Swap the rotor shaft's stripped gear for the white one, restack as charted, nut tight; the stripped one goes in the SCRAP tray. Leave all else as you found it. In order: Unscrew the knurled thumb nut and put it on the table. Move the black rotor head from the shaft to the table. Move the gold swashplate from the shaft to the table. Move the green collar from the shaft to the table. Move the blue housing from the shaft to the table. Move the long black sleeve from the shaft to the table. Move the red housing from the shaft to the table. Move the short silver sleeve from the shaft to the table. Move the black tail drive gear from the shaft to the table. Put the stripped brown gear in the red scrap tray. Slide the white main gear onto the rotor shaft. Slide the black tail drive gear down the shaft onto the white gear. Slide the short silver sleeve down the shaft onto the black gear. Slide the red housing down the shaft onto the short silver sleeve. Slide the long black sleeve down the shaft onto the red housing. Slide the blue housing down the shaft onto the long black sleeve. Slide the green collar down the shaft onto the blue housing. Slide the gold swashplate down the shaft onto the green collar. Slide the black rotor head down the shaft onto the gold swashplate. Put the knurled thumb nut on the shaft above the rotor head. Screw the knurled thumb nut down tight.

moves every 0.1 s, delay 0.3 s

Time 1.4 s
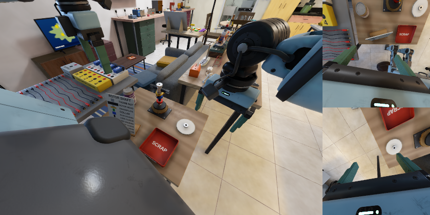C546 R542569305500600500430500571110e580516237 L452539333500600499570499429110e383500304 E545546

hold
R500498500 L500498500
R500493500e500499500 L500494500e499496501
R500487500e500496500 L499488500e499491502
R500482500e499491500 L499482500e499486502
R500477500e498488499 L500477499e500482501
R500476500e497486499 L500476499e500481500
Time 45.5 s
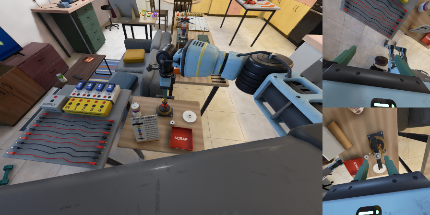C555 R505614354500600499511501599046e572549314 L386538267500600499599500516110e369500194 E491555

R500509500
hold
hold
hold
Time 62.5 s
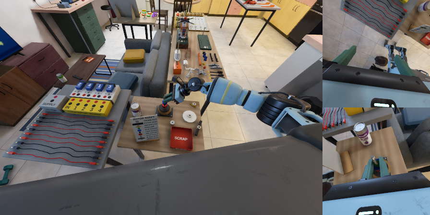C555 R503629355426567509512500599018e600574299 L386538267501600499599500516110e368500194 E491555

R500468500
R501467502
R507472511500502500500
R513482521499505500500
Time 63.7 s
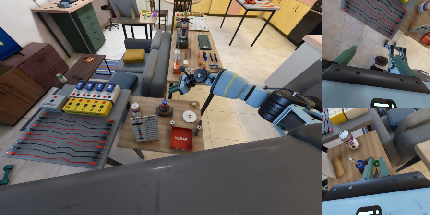C555 R513626371429567521528500596018e600572300 L386538267501600499599500516110e368500194 E491555

R504541507501503499500
R502537503
R501529501
R500521500500500500500
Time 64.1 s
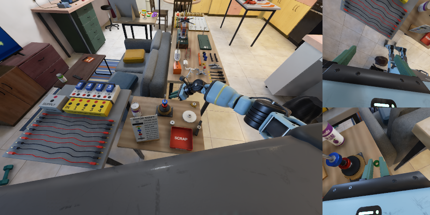C555 R516645377431567527537500593018e592581298 L386538267500600499599500516110e368500194 E491555

R500514500
R500511500
R500506500
hold
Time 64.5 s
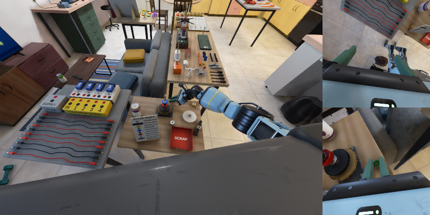C555 R516657377431567528537500593018e584588297 L386538267500600499599500516110e368500194 E491555

hold
R500503499499500500521
hold
hold
hold
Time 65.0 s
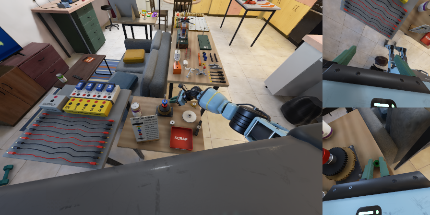C555 R517658377431567528537500593018e581589297 L386538267501600499599500516110e368500194 E491555

R501497500
R501491500
R503483500
R504472498
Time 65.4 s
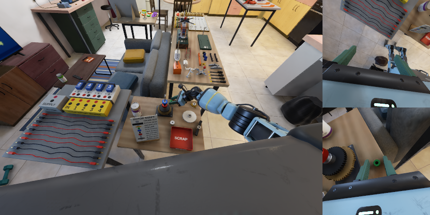C555 R517659377431567527537501593039e581589297 L386538267501600499599500516110e368500194 E491555

R505463494500499500506
R506459484500496500500e537476499
R506462472500491500510
R506465464500488500500
